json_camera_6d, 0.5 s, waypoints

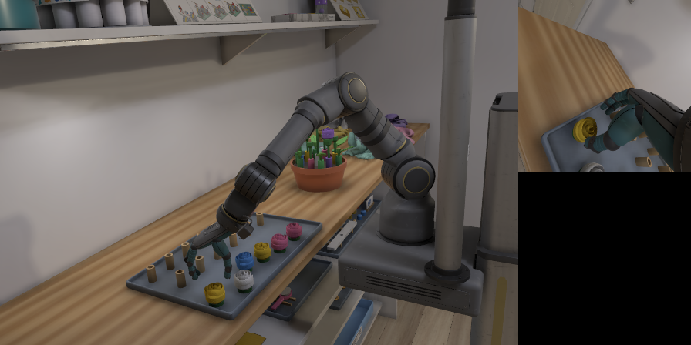R -97 205 870, 8 95 30, -98 3 18, 53, tips 13 7 104, 20 72 105, 5 72 105. Base. Camera 524, -8 -95 -30
{"arm": {"position": [-0.097, 0.205, 0.870], "rotation": [-0.167, 0.309, -0.936, -0.982, 0.030, 0.185], "gripper": 0.053, "thumb": [0.013, 0.007, 0.104], "index": [0.020, 0.072, 0.105], "middle": [0.005, 0.072, 0.105]}, "base": [0.000, 0.000, 0.000]}

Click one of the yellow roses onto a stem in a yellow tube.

{"arm": {"position": [-0.095, 0.236, 0.881], "rotation": [-0.168, 0.307, -0.937, -0.982, 0.029, 0.186], "gripper": 0.053, "thumb": [0.013, 0.007, 0.104], "index": [0.020, 0.072, 0.105], "middle": [0.005, 0.072, 0.105]}, "base": [0.000, 0.000, 0.000]}
